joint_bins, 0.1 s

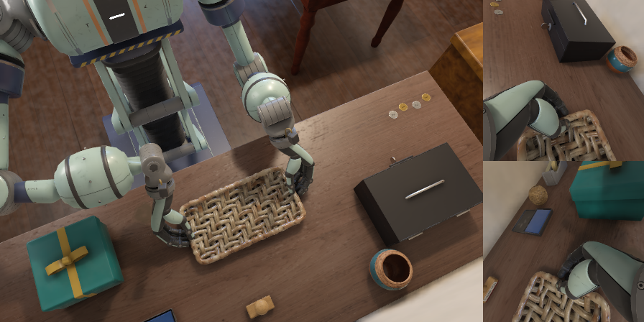R joints 73 27 -91 113 -147 92 9, 562 -40 38, 62 50 -60, 20 -84 -50, 7, tips 17 44 122, 22 65 125, 4 67 126, -12 59 121. L joints 16 13 -6 122 3 -100 113, 560 241 39, 62 -49 -62, -16 -85 50, 9, tips 16 -45 122, 22 -70 126, 4 -70 126, -12 -62 121. Torso joints 352. Camera 746 2 942, -32 16 -93, 41 91 1

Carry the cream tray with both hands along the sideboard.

129 129 129 129 129 128 127 32 128 125 128 128 131 128 128 130 128 128 130 128 129 129 129 128 129 127 127 41 128 132 128 128 125 128 128 125 128 128 124 128 128
